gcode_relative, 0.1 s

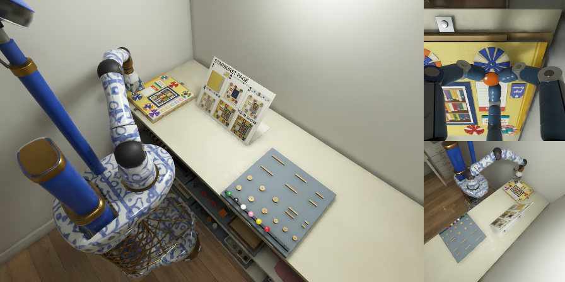R 354 524 54, 0 1 -100, 50 86 0, 17, tips 0 -21 132, 12 7 132, -12 8 133. Base. Camera -68 -586 983, 42 45 -79, 73 -69 0

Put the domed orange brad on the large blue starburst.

G91 G1 X0.7 Y-0.1 Z-6.2 A0.0 B0.0 C0.0 S2.7
